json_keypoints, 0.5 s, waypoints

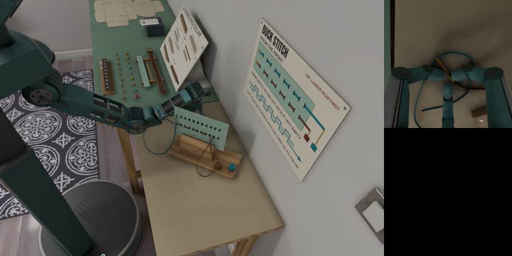R 526 -273 -2, 0 0 -100, -75 -66 0, 16, tips 0 -17 136, 14 8 136, -14 8 136. Base. Camera -194 -753 889, 56 37 -74, 59 -81 4
{"arm": {"points": [525.5, -273.3, 117.7, 539.6, -261.5, -2.2, 512.5, -285.2, -2.4], "thumb": [0.0, -16.6, 136.4], "index": [13.8, 8.0, 136.2], "middle": [-14.2, 8.2, 136.1]}, "base": [0.0, 0.0, 0.000]}

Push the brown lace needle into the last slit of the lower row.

{"arm": {"points": [525.0, -274.1, 115.2, 535.3, -265.1, -4.8, 514.8, -282.9, -4.9], "thumb": [0.0, -11.7, 136.2], "index": [9.6, 5.9, 136.0], "middle": [-9.9, 6.0, 136.0]}, "base": [-0.2, 0.0, -0.001]}
